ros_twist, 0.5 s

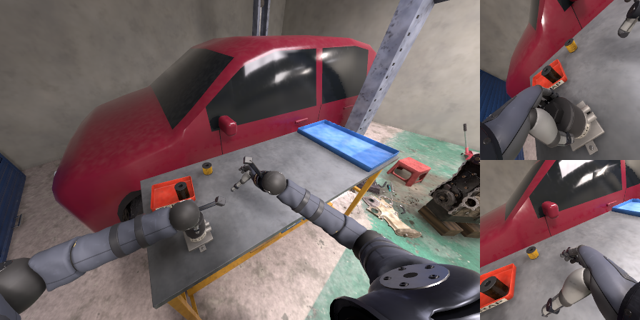R 586 -200 175, 44 56 -70, 79 -62 1, 96, tips 15 -12 123, 22 106 124, 4 106 125, -12 107 122, -28 104 102. L 501 9 107, 0 0 -100, -100 -10 0, 70, tips 15 -6 125, 21 -90 125, 3 -91 125, -13 -84 121, -27 -86 109. Base. Camera 130 -32 656, 73 -29 -62, -36 -93 0

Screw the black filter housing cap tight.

right_twist: {linear: {x: 0.000, y: 0.000, z: 0.000}, angular: {x: 0.00, y: 0.00, z: 0.00}}
right_gripper: {position: 0.096}
right_thumb: {thumb_x: 0.000, thumb_y: 0.000, thumb_z: 0.000}
right_index: {index_x: 0.000, index_y: 0.000, index_z: 0.000}
right_middle: {middle_x: 0.000, middle_y: 0.000, middle_z: 0.000}
right_ring: {ring_x: 0.000, ring_y: 0.000, ring_z: 0.000}
right_little: {little_x: 0.000, little_y: 0.000, little_z: 0.000}
left_twist: {linear: {x: -0.004, y: 0.003, z: -0.001}, angular: {x: 0.00, y: 0.02, z: -1.76}}
left_gripper: {position: 0.055}
left_thumb: {thumb_x: -0.001, thumb_y: -0.001, thumb_z: -0.003}
left_index: {index_x: 0.000, index_y: 0.000, index_z: 0.000}
left_middle: {middle_x: 0.000, middle_y: 0.000, middle_z: 0.000}
left_ring: {ring_x: 0.000, ring_y: -0.004, ring_z: 0.001}
left_little: {little_x: 0.000, little_y: 0.000, little_z: 0.000}
cmd_vel: {linear: {x: 0.000, y: 0.000}, angular: {z: 0.000}}
